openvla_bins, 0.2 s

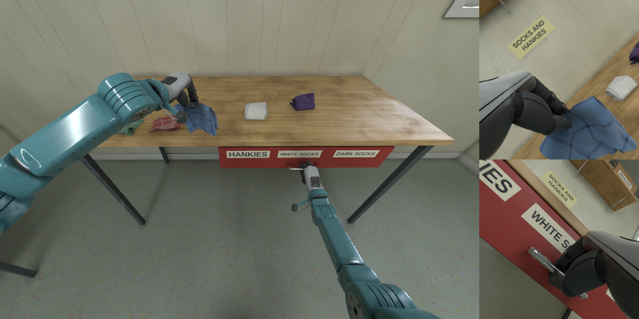R 270 40 747, 0 -26 97, 0 -97 -26, 0, tips 15 42 122, 20 51 124, 5 49 123. L -140 -173 520, 15 19 97, -21 97 -15, 0, tips 14 -37 125, 21 -51 126, 6 -52 126. Base. Head 0 45. Camera 1226, 0 -71 -71

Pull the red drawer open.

128 135 121 128 128 128 0 128 128 128 128 128 128 128 128 128 128 128 128 128 128 128 0 128 128 128 128 128 128 128 128 128 128 128 128 128 128
